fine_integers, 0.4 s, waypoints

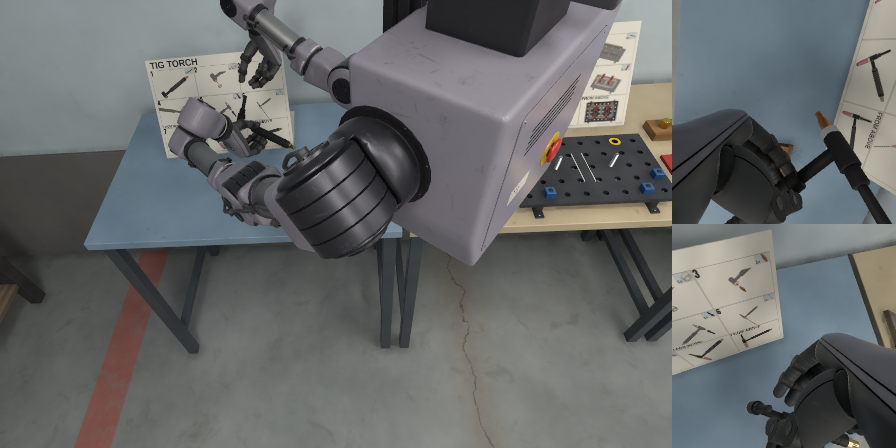R 676 -143 1177, 21 66 -72, -9 -72 -69, 21, tips 15 29 124, 22 65 125, 5 65 125, -11 40 66, -27 38 59. L 629 -94 1065, 5 -96 -29, -4 -29 95, 14, tips 15 -31 124, 22 -60 125, 5 -60 125, -12 -60 122, -30 -55 109. Base. Camera -177 441 1803, 45 -44 -78, -76 -65 -7
67620,-14322,117739,-23746,2056,-2093,2086,1479,2915,12397,2208,6505,12498,500,6495,12486,-1132,4019,6566,-2706,3770,5945,62910,-9352,106538,18675,-54,787,1438,1536,-3066,12407,2161,-6019,12537,500,-5989,12517,-1187,-5956,12214,-2977,-5518,10930,0,0,0

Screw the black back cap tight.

67658,-14276,117723,-23760,2056,-2084,2145,1481,2931,12384,2166,6565,12497,500,6489,12489,-1152,3995,6549,-2712,3770,5892,62939,-9252,106625,18758,-74,811,0,2032,-6783,10602,1964,-3654,11456,500,-4815,11928,-1287,-5456,12014,-3015,-5502,10929,-2833,4005,-2252
